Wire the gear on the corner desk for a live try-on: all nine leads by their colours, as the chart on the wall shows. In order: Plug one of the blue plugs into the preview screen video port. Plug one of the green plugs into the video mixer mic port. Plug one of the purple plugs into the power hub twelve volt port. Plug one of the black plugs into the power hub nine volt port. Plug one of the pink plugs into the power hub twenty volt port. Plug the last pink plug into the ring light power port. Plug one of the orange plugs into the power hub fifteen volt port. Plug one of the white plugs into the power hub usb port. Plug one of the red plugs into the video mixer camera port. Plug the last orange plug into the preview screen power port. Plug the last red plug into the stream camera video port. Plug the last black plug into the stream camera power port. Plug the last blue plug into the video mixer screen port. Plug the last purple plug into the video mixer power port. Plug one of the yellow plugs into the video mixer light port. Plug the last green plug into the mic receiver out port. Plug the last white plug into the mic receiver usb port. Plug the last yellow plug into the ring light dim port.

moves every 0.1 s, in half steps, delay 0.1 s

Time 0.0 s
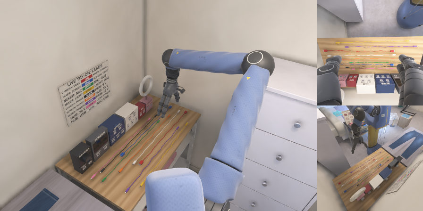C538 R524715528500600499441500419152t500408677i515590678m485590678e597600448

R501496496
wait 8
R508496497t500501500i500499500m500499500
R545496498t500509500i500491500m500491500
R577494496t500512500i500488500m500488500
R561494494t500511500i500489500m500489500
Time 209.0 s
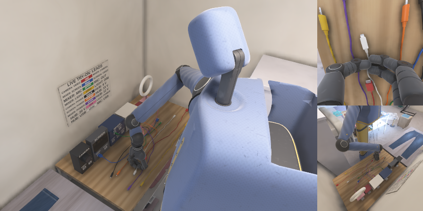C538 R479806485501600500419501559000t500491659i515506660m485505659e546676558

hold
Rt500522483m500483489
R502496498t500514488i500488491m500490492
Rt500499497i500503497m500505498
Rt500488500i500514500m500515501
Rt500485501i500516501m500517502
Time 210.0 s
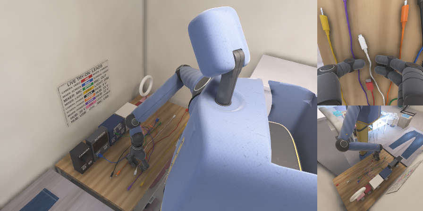C538 R479805485501600500419501559025t500475659i515523660m485523660e546675558

R502472496t500501500m500499500
R501480496t500501500
R500488498
R500492498
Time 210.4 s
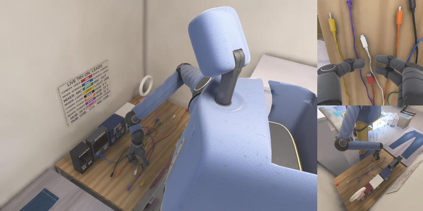C538 R479800485501600500419501559023t500476659i515522660m485522660e547673559

hold
hold
hold
R501498496500484500500
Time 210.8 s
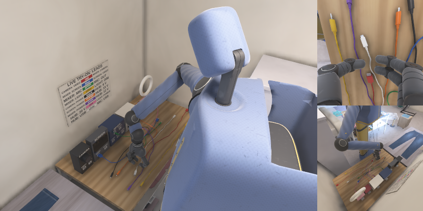C538 R479799485501600500419501559022t500477659i515522660m485522660e547673559

R501496494500468500500
R501496494502462500500
R499496494502462500500
R499496494500462500500
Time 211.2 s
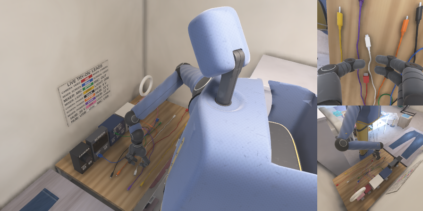C538 R479799484501600500408501540022t500477659i515522660m485522660e546673559

R501494494500462498500
R503496494500464498500
R501496494500462500500
R501496494500462500500e496492501
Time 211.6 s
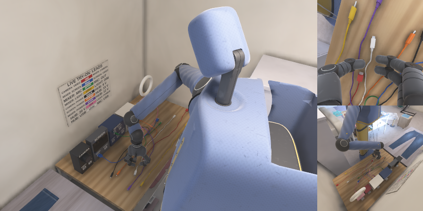C538 R479799483501600500400501509022t500477659i515522660m485522660e545673559

R501496494502462500500
R499496494502462500500
R501496492500464498500
R501496492500464498500
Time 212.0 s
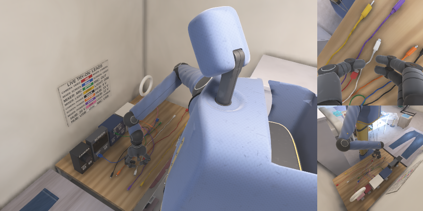C538 R479798482502600501402502481022t500477659i515522660m485522660e543673558

R501496494500462500500
R501496494500462500500
R501496494502462500500
R501496494502462500500
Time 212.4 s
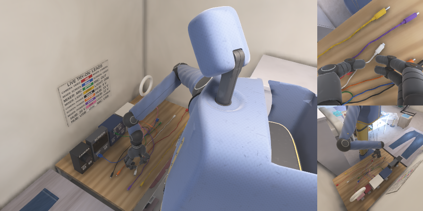C538 R478798482502600501410502457022t500477659i515522660m485522660e542673558

R501496494500462500500
R499496494500462500500e494492501
R499496494502462500500
R501496494502464500500
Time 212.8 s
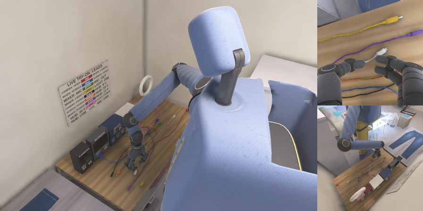C538 R478798481501600502428502430022t500477659i515522660m485522660e540673558

R501498494500464500500
R501498494500462500500
R501496494502462500500
R501496492502462500500
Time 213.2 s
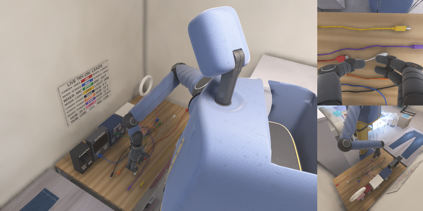C538 R478798480500600503450502413022t500477659i515522660m485522660e539673558

R501498492502462500500
R501498494500462500500
R501496494500462498500
R501496494502464500500
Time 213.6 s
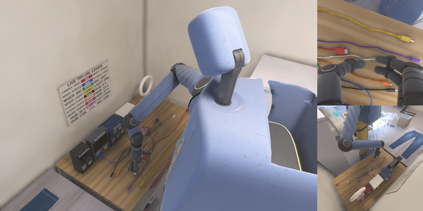C538 R478798479499600503473503404022t500477659i515522660m485522660e539673558

R501498492502464500500e499492504
R501498494500462500500
R499496494500462500500
R503498494502462500500
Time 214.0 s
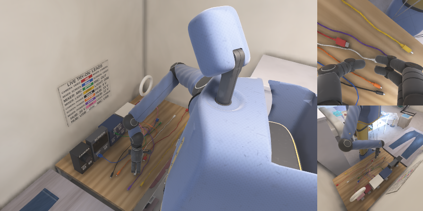C538 R478798478499600503501503400022t500477659i515522660m485522660e538672558

R501498494502462500500
R501498494500462500500
R501498494500464500500
R501498494502464502500
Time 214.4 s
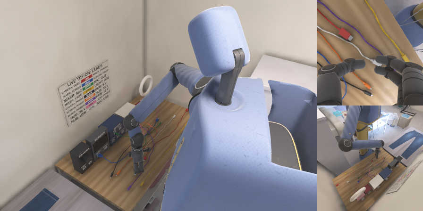C538 R478798478498600503530503405022t500477659i515522660m485522660e538672558

R499498494502462502500
R501498494500462500500
R501498494500462500500
R501498494500462500500e503490504
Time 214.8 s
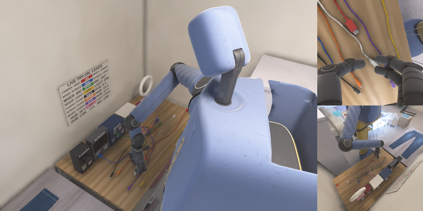C538 R477798477496600502558504419022t500477659i515522660m485522660e538672558

R501498494500462500500
R501498494500462500500
R501498494502464502500
R501498494502462502500
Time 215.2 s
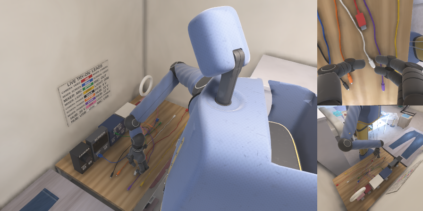C538 R477798476495600501578504438022t500477659i515522660m485522660e538671559

R501498494500462500500
R501498494500462500500
R501498494500464500500
R501498494500466500500
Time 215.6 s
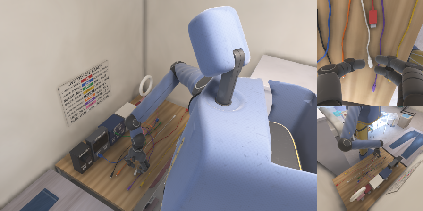C538 R477798475495600500591505460022t500477659i515522660m485522660e538671559

R501498496500472500500
R501498496500480502500e502490502
R501498496500488502500
R501498496500494500500
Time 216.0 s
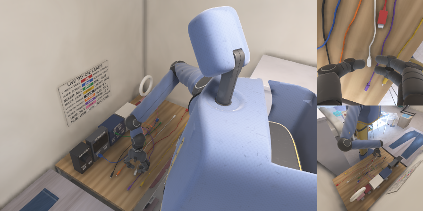C538 R477799475495600499597505477022t500477659i515522660m485522660e538670559

hold
hold
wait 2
R500518500504496499500i500499500m500499500
R498538500509492495500
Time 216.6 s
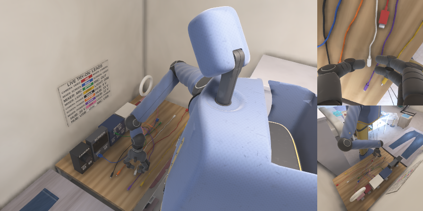C538 R477799475495600499598505479022t500477659i515522660m485522660e537671559

R498536500507492495500
R498522498
R502512498502500500500
R502508496
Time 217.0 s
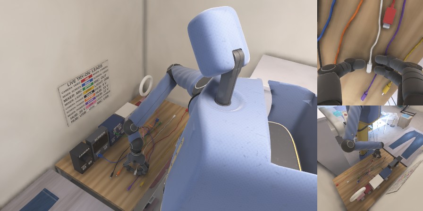C538 R477806475498600502599503484022t500477659i515521660m485521660e533674557

hold
R498504498
Rm500502502
Ri500501501
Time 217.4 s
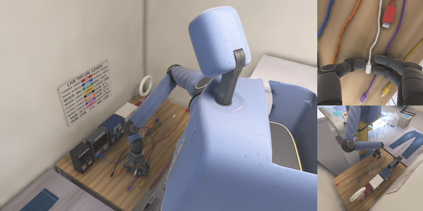C538 R477807475498600503599502483021t500477659i515520660m485520659e533675556

Rt500504500i500497501m500498502
R499502496t500505500i500496501m500497502
R499500496t500505500
Rt500504500i500495500m500501501
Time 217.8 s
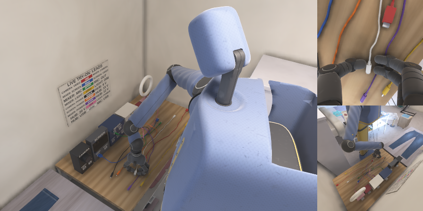C538 R477806475498600503599502484017t500480659i515519660m485520659e533675556

Rt500503500i500495500
R498500498t500503500i500495500
Rt500503500i500495500
Rt500504500i500495500
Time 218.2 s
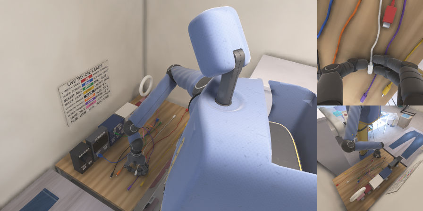C538 R477806475498600503599502484010t500484659i515514660m485520659e533675556

Rt500499500i500495500
Rt500499500i500499500
Rt500502498i500498498m500499500
Rt500505497i500497498m500497499
